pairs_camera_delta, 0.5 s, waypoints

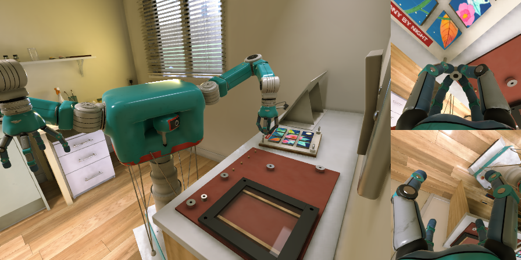R -426 70 538, 8 92 39, 87 -25 42, 120, tips 0 -67 123, 66 0 123, 0 66 123, -66 0 123. L 331 6 919, 8 92 37, 84 14 -52, 14, tips 0 13 123, 13 0 122, 0 -14 122, -14 0 122. Base. Camera 472, -8 -92 -38

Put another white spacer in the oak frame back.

R: position x=+0 y=+0 z=+0 grip=+1 thumb thumb_x=+0 thumb_y=+0 thumb_z=+0 index index_x=+0 index_y=+0 index_z=+0 middle middle_x=+0 middle_y=+0 middle_z=+0 ring ring_x=+0 ring_y=+0 ring_z=+0 | L: position x=-6 y=-5 z=+25 rotation rx=+0.4 ry=+2.1 rz=+1.4 grip=-14 thumb thumb_x=+0 thumb_y=-6 thumb_z=-3 index index_x=-7 index_y=+0 index_z=-3 middle middle_x=+0 middle_y=+8 middle_z=-4 ring ring_x=+8 ring_y=+0 ring_z=-4 | base forward=+0 left=+0 turn_left=+0.0
